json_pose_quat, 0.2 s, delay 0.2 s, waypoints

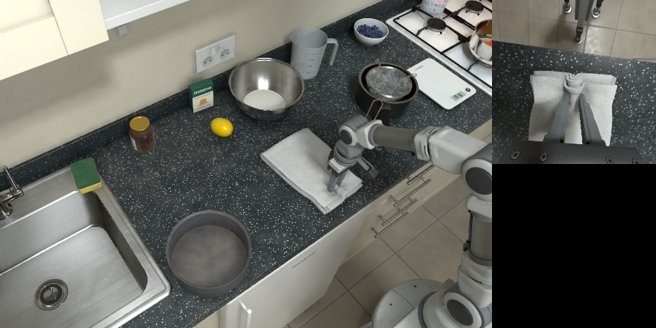R 463 -5 23, 1 0 -100, -4 100 0, 17. Camera 76 655 1059, 46 -38 -80, -59 -81 5
{"arm": {"position": [0.463, -0.005, 0.023], "rotation": [0.006, -0.019, 1.000, 0.000], "gripper": 0.017}}

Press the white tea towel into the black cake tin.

{"arm": {"position": [0.479, 0.001, 0.081], "rotation": [0.000, -0.019, 1.000, 0.000], "gripper": 0.008}}
